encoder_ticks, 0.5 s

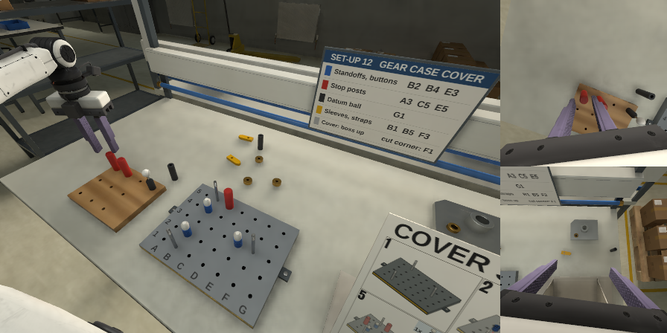R joints 124 64 -91 110 -81 105 -117, 438 -334 309, 28 -9 -95, -31 -95 0, 128. L joints 89 66 -85 50 87 -93 4, 473 622 104, 0 0 -100, 36 -93 0, 40. Torso joints 373. Base. Camera 148 31 499, 69 27 -67, 37 -93 0
3461,2774,1015,3295,1124,3247,720,128,3066,2804,1077,2615,3039,989,2096,40,373,0,0,2048

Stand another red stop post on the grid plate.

3461,2775,1015,3296,1124,3247,720,128,3014,2807,1079,2624,3053,1036,2101,40,373,0,0,2048
